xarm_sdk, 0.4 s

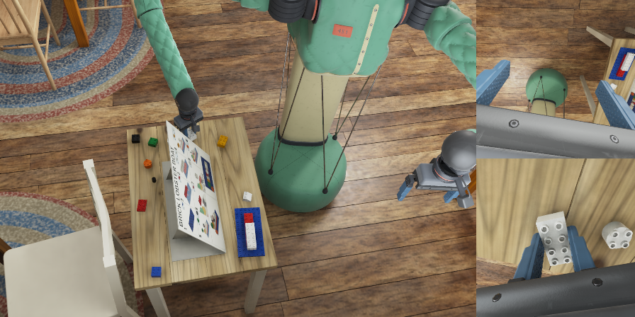R 311 -591 33, -1 0 -100, 64 -77 0, 30. L 837 76 524, 0 0 -100, 0 -100 0, 110. Base. Camera 1369 -427 1467, -55 2 -84, -3 100 5
right.set_servo_cartesian([311.3, -590.9, 32.9, -179.8, 0.2, 40.1])
right.set_gripper_position(235)
left.set_servo_cartesian([836.6, 76.2, 523.9, -179.8, 0.1, 0.0])
left.set_gripper_position(850)
base.move(0.0, 0.0, 0.0)

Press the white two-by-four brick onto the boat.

right.set_servo_cartesian([365.0, -522.2, 75.6, -179.8, 0.1, 34.0])
right.set_gripper_position(0)
left.set_servo_cartesian([836.1, 76.8, 524.2, -179.8, 0.1, 0.0])
base.move(0.1, 0.0, 0.1)
